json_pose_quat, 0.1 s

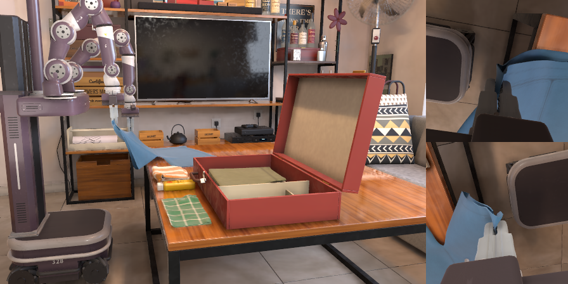R 277 -168 222, 1 0 -100, -100 0 -1, 3. L 347 230 123, -1 0 -100, 100 0 -1, 7. Base. Camera 344 -1824 423, 22 96 -18, 97 -23 0
{"right": {"position": [0.277, -0.168, 0.222], "rotation": [0.004, -0.706, 0.709, -0.003], "gripper": 0.003}, "left": {"position": [0.347, 0.230, 0.123], "rotation": [0.003, -0.708, -0.706, 0.002], "gripper": 0.007}, "base": [0.000, 0.000, 0.000]}

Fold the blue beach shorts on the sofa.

{"right": {"position": [0.282, -0.168, 0.237], "rotation": [0.002, -0.705, 0.709, -0.002], "gripper": 0.000}, "left": {"position": [0.349, 0.231, 0.135], "rotation": [0.003, -0.708, -0.706, 0.003], "gripper": 0.006}}
